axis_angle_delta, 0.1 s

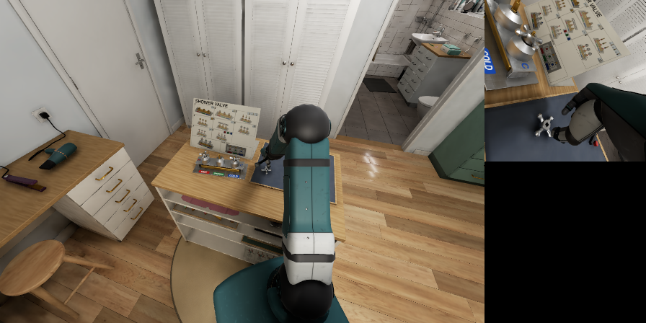R 615 -165 75, 3 -19 -98, 100 -5 4, 17, tips 15 24 124, 15 70 125, 6 43 74. Base. Head -16 46. Camera -8 150 775, 68 -19 -71, -28 -96 0

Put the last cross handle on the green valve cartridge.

position: 0.0 0.1 -1.0; rotation: -0.65 -0.02 0.76 14.0; gripper: 1.8; thumb: 0.0 0.0 0.0; index: 0.1 0.0 0.0; middle: 0.0 0.0 0.0
